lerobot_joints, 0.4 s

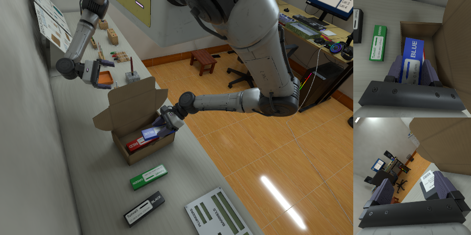R joints -9 45 -42 99 107 -100 95, 98 -220 993, -82 57 -9, 52 65 -56, 94. L joints -45 21 -51 100 91 45 96, 25 79 890, 74 -13 -66, -17 -98 0, 45. Torso joints 605. Base. Camera 318 484 1539, -46 -48 -75, -80 58 12
{"right_j1.pos": -8.9, "right_j2.pos": 45.3, "right_j3.pos": -41.7, "right_j4.pos": 99.3, "right_j5.pos": 106.6, "right_j6.pos": -100.5, "right_j7.pos": 94.5, "right_grip.pos": 100, "left_j1.pos": -45.4, "left_j2.pos": 21.1, "left_j3.pos": -50.7, "left_j4.pos": 100.1, "left_j5.pos": 91.0, "left_j6.pos": 44.6, "left_j7.pos": 96.2, "left_grip.pos": 48, "t1.pos": 605.0, "forward.pos": 0.0, "left.pos": 0.0, "turn_left.pos": 0.0}

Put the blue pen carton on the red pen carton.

{"right_j1.pos": -8.9, "right_j2.pos": 45.3, "right_j3.pos": -41.7, "right_j4.pos": 99.2, "right_j5.pos": 106.6, "right_j6.pos": -100.4, "right_j7.pos": 94.5, "right_grip.pos": 100, "left_j1.pos": -42.3, "left_j2.pos": 9.7, "left_j3.pos": -48.0, "left_j4.pos": 97.2, "left_j5.pos": 94.7, "left_j6.pos": 48.5, "left_j7.pos": 91.3, "left_grip.pos": 39, "t1.pos": 605.1, "forward.pos": -0.1, "left.pos": -0.1, "turn_left.pos": 0.0}
